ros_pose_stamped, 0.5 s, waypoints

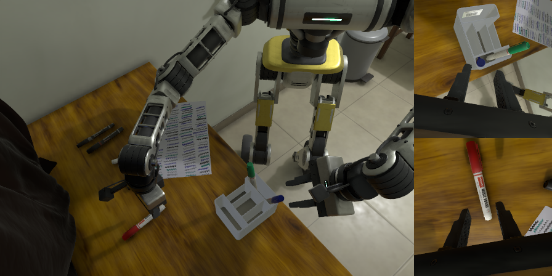R 588 -414 60, 13 -7 -99, -65 -76 -3, 40. L 550 -64 162, -11 -57 -81, -95 -19 26, 36. Camera 816 -174 766, -54 -15 -83, -15 99 -7
right_pose: {position: {x: 0.5875, y: -0.4140, z: 0.0603}, orientation: {x: 0.934, y: -0.349, z: 0.072, w: 0.008}}
right_gripper: {position: 0.0398}
left_pose: {position: {x: 0.5497, y: -0.0639, z: 0.1621}, orientation: {x: 0.761, y: -0.573, z: 0.133, w: 0.274}}
left_gripper: {position: 0.0363}

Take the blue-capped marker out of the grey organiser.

right_pose: {position: {x: 0.5876, y: -0.4135, z: 0.0610}, orientation: {x: 0.935, y: -0.349, z: 0.071, w: 0.008}}
left_pose: {position: {x: 0.5479, y: -0.0914, z: 0.1194}, orientation: {x: 0.758, y: -0.574, z: 0.127, w: 0.281}}
